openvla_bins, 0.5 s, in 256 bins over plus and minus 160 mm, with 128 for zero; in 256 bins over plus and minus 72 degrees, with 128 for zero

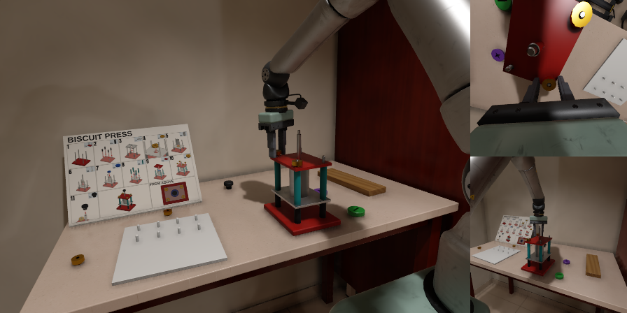R 126 -13 814, 6 97 25, -70 22 -68, 36. Base. Camera 387, -6 -97 -24

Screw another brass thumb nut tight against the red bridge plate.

128 128 128 122 25 102 84 128 128 128
